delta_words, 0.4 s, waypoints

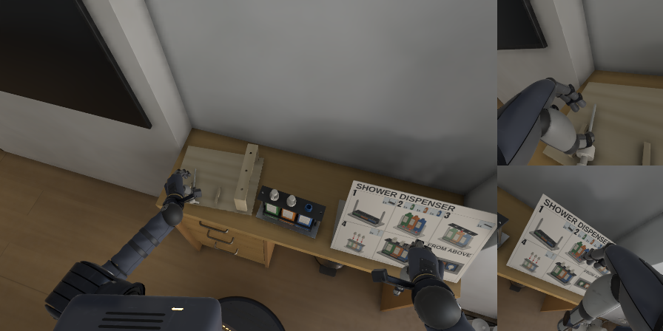R 334 851 144, 0 100 0, 42 0 91, 96, tips 15 -12 123, 21 106 124, 4 106 125, -13 107 122, -28 104 102. L -281 1099 506, 27 87 41, 47 25 -84, 41, tips 15 -19 125, 23 -75 126, 7 -75 125, -10 -40 66, -22 -39 59. Base. Camera 1995, -5 89 46, 100 6 0

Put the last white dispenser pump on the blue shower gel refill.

R right 1 L right 5 near 29 tipaway 12 ccw 36 tipright 3 close 1t500500500r500500500l500500500 B500500500
